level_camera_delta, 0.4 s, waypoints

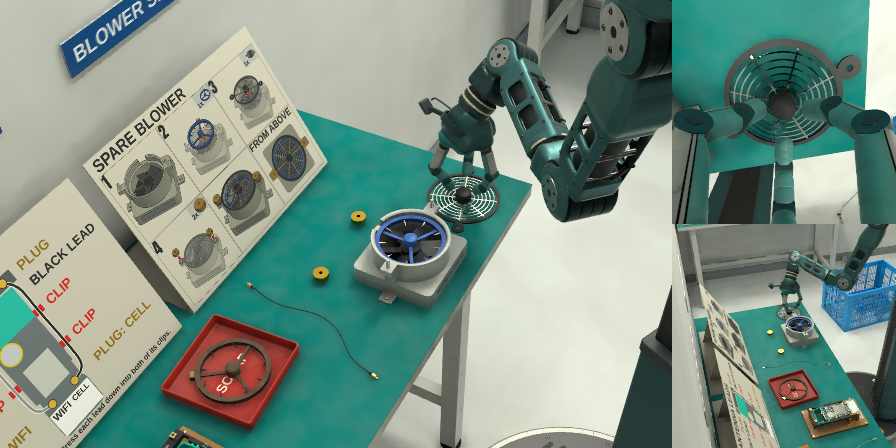R 159 1030 1136, 0 100 0, 96 0 27, 37, tips 0 -27 152, 24 14 152, -23 13 152. Camera 1076, -5 70 71, 100 7 0

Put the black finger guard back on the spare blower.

R499527500500500500501t500500500i500500500m500500500
